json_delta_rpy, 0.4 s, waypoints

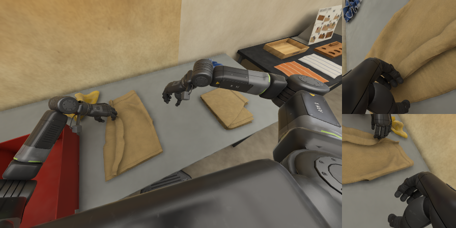R 430 -118 152, 0 0 -100, 64 76 0, 35, tips 15 22 124, 21 72 125, 4 71 125, -13 72 122, -28 74 109. L 486 242 41, 19 18 -96, -20 97 14, 34, tips 15 -22 124, 21 -71 125, 4 -72 125, -12 -72 121, -28 -74 110. Base. Head -14 54. Camera 74 -18 594, 54 -14 -83, -25 -97 1

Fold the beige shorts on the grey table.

{"right": {"thumb": {"thumb_x": 0.0, "thumb_y": 0.2, "thumb_z": 0.0}, "index": {"index_x": 0.0, "index_y": -0.1, "index_z": 0.0}, "middle": {"middle_x": -0.4, "middle_y": 0.6, "middle_z": -0.2}, "ring": {"ring_x": 0.0, "ring_y": 0.1, "ring_z": 0.0}, "little": {"little_x": -0.4, "little_y": -0.3, "little_z": 0.3}}, "left": {"position": {"x": -11.5, "y": -1.0, "z": -0.2}, "rotation": {"roll": -0.4, "pitch": 0.7, "yaw": 0.0}, "thumb": {"thumb_x": 0.0, "thumb_y": 0.6, "thumb_z": -0.1}, "index": {"index_x": 0.0, "index_y": 0.1, "index_z": 0.0}, "middle": {"middle_x": 0.3, "middle_y": -0.5, "middle_z": -0.2}, "ring": {"ring_x": 0.0, "ring_y": -0.1, "ring_z": 0.0}, "little": {"little_x": 0.1, "little_y": -0.1, "little_z": 0.0}}}
